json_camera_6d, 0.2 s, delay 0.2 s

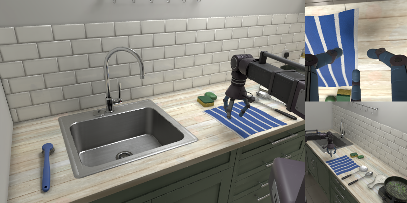R 370 56 1081, 0 88 47, -99 -5 10, 53, tips 0 -38 146, 28 16 146, -28 16 146. Camera 1483, 0 -91 -41
{"arm": {"position": [0.370, 0.056, 1.081], "rotation": [-0.112, 0.463, -0.879, -0.994, -0.055, 0.097], "gripper": 0.053, "thumb": [0.000, -0.038, 0.146], "index": [0.028, 0.016, 0.146], "middle": [-0.028, 0.016, 0.146]}}

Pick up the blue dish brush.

{"arm": {"position": [0.266, 0.077, 1.035], "rotation": [-0.039, 0.479, -0.877, -0.999, -0.029, 0.029], "gripper": 0.058, "thumb": [0.000, -0.037, 0.147], "index": [0.032, 0.018, 0.147], "middle": [-0.032, 0.018, 0.147]}}
